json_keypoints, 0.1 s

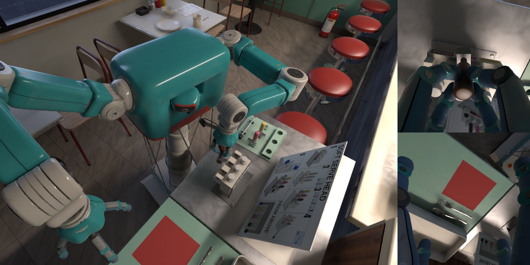R 359 -477 1199, 0 0 -100, 0 100 0, 126, tips 0 -73 123, 72 0 123, 0 72 123, -72 0 123. L 333 -35 1055, 0 0 -100, -92 39 0, 15, tips 0 13 123, 14 0 122, 0 -15 123, -15 0 122. Base. Camera 578 -403 1699, -44 43 -79, 66 75 4
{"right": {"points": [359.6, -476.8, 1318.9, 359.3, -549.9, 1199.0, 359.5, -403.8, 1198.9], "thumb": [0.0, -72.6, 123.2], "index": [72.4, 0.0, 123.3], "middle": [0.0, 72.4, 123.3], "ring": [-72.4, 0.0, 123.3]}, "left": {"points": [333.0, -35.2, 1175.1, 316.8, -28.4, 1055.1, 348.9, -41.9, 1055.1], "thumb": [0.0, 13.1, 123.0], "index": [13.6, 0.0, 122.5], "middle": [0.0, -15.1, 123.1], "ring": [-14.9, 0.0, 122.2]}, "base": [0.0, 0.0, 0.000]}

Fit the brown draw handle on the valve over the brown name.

{"right": {"points": [359.4, -476.8, 1319.0, 359.1, -549.8, 1198.9, 359.2, -403.7, 1199.0]}, "left": {"points": [338.9, -58.2, 1174.8, 329.4, -54.3, 1054.9, 347.9, -61.8, 1054.8], "thumb": [0.0, -1.0, 115.0], "index": [-3.4, 0.0, 113.5], "middle": [-1.0, 5.9, 111.1], "ring": [2.2, 0.0, 113.2]}, "base": [0.1, 0.0, 0.000]}
